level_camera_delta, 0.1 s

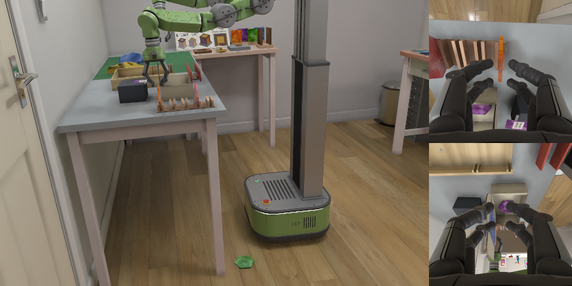R -282 215 2018, 6 91 -40, 99 0 15, 18, tips 18 -17 147, 18 17 147, -18 17 147, -18 -17 147. L -260 342 1553, 1 100 0, -99 1 -15, 23, tips 18 20 146, 18 -20 147, -18 -20 147, -18 19 146. Base. Camera 1357, -2 38 93, 100 6 0

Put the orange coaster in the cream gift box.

R499500500500500500499t500500500i500500500m500499499r500500500 L499501501500500500501t500501500i500500500m500500499r500501500 B500500500
